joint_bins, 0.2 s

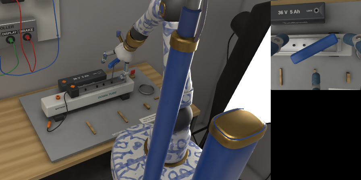R joints -2 12 -12 124 37 23 78, 524 -34 1035, 45 11 -89, -41 -85 -31, 103, tips 0 -60 147, 52 30 146, -51 30 147. Torso joints 582. Base. Camera -475 548 1797, 65 -46 -61, -50 -86 11

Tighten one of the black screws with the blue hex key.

98 136 103 109 83 153 206 163 128 127 128 127 127 128 128 128 128 128 128 128 128
